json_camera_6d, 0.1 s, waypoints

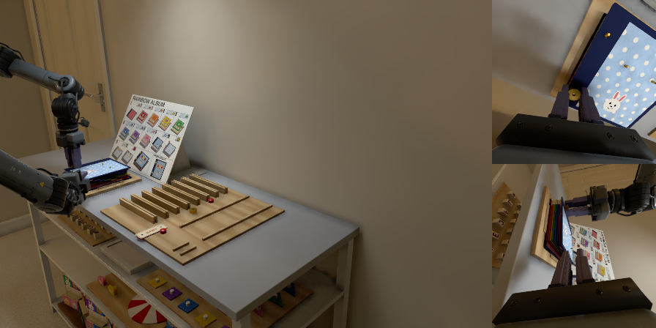R -529 44 1286, -9 -29 95, -7 -95 -29, 13. L -631 -1 1459, 1 94 35, 88 15 -45, 22. Base. Camera 555, -1 -94 -34
{"right": {"position": [-0.529, 0.044, 1.286], "rotation": [-0.994, 0.093, -0.062, -0.071, -0.953, -0.294], "gripper": 0.013}, "left": {"position": [-0.631, -0.001, 1.459], "rotation": [0.477, -0.311, 0.822, 0.879, 0.154, -0.452], "gripper": 0.022}, "base": [0.000, 0.000, 0.000]}

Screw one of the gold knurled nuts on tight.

{"right": {"position": [-0.529, 0.045, 1.286], "rotation": [-0.995, 0.090, -0.049, -0.072, -0.955, -0.287], "gripper": 0.013}, "left": {"position": [-0.631, -0.002, 1.459], "rotation": [0.896, -0.173, 0.410, 0.444, 0.306, -0.842], "gripper": 0.018}, "base": [0.000, 0.000, 0.000]}
